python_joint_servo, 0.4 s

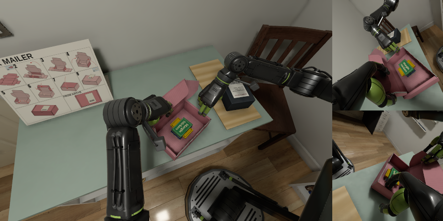R joints 43 38 -44 96 81 -80 -51, 450 -140 887, 2 -4 -100, 0 100 -4, 51, tips 15 14 125, 23 81 125, 7 78 124, -9 40 66, -22 39 60. L joints 61 28 -48 84 83 -82 -50, 529 86 988, 13 0 -99, 1 100 0, 61, tips 14 -9 124, 24 -84 126, 7 -85 125, -10 -41 65, -21 -39 59. Torso joints 451. Base. Camera 344 233 1471, 35 -35 -87, -71 -71 0
right.servo_j([0.750, 0.662, -0.771, 1.671, 1.417, -1.402, -0.893])
right.gripper.move(0.051)
right.move_thumb(0.015, 0.014, 0.125)
right.move_index(0.023, 0.081, 0.125)
right.move_middle(0.007, 0.078, 0.124)
right.move_ring(-0.009, 0.040, 0.066)
right.move_little(-0.022, 0.039, 0.060)
left.servo_j([1.073, 0.489, -0.840, 1.461, 1.453, -1.433, -0.869])
left.gripper.move(0.061)
left.move_thumb(0.014, -0.009, 0.124)
left.move_index(0.024, -0.084, 0.126)
left.move_middle(0.007, -0.085, 0.125)
left.move_ring(-0.010, -0.041, 0.065)
left.move_little(-0.021, -0.039, 0.059)
torso.move(0.451)
base.move(0.000, 0.000, 0.000)

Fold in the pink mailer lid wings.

right.servo_j([0.746, 0.656, -0.791, 1.648, 1.393, -1.409, -0.895])
right.gripper.move(0.056)
right.move_thumb(0.015, 0.013, 0.125)
right.move_index(0.024, 0.080, 0.125)
right.move_middle(0.006, 0.088, 0.129)
right.move_little(-0.021, 0.040, 0.060)
left.servo_j([1.060, 0.515, -0.796, 1.398, 1.585, -1.500, -1.228])
left.gripper.move(0.059)
left.move_thumb(0.015, -0.010, 0.124)
left.move_middle(0.007, -0.084, 0.125)
left.move_little(-0.021, -0.039, 0.058)
